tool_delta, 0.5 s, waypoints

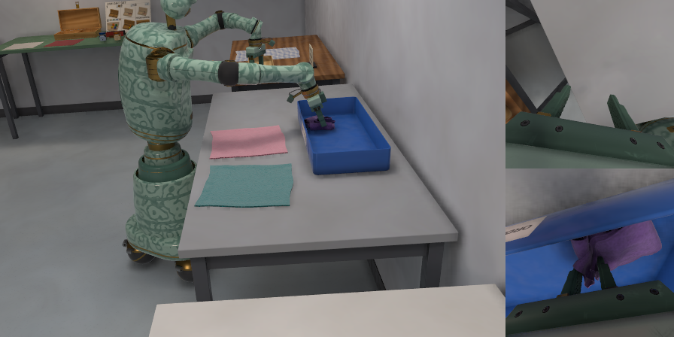R 230 672 1800, 34 94 -1, 1 0 100, 27. L -19 589 2365, 0 100 0, -52 0 -86, 69. Base. Camera 1510, -3 43 90, 100 7 0

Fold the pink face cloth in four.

R515509396500502487542 L493564514498503533500 B500500500
